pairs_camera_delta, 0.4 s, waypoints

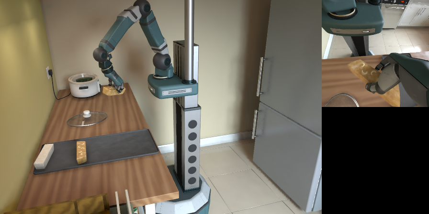R -266 -104 1509, -27 57 77, 85 52 -10, 25, tips 16 20 124, 16 73 125, 6 45 63. Base. Camera 711, -4 -92 -38

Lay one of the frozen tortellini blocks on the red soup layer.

position x=-33 y=-26 z=+50 rotation rx=+1.0 ry=+19.2 rz=+15.0 grip=-15 thumb thumb_x=+2 thumb_y=+22 thumb_z=-5 index index_x=+2 index_y=-23 index_z=-6 middle middle_x=+0 middle_y=+0 middle_z=+0 | base forward=+0 left=+0 turn_left=+0.0
